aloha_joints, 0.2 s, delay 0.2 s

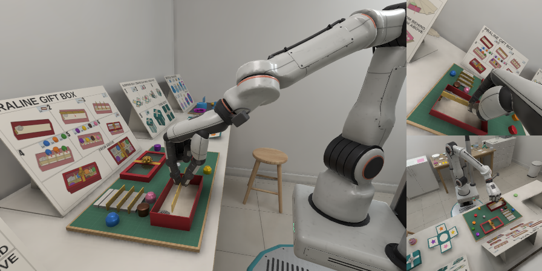R joints -39 -12 127 -50 37 52, 489 272 81, 10 5 -99, 99 11 11, 0, tips 21 59 176, 24 74 178, 9 64 89, -14 60 80, -31 60 72. Torso joints 323. Base. Camera 280 673 358, 34 -88 -33, -93 -37 3
[-0.681, -0.207, 2.224, -0.868, 0.643, 0.913, 0.00, 0.021, 0.059, 0.176, 0.024, 0.074, 0.178, 0.009, 0.064, 0.089, -0.014, 0.060, 0.080, -0.031, 0.060, 0.072, 0.323, 0.000, 0.000, 0.000]

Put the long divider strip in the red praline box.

[-0.697, -0.180, 2.217, -0.928, 0.682, 0.998, 0.00, 0.027, 0.094, 0.160, 0.030, 0.040, 0.160, 0.009, 0.064, 0.089, -0.015, 0.061, 0.079, -0.031, 0.060, 0.072, 0.323, 0.000, 0.000, 0.000]
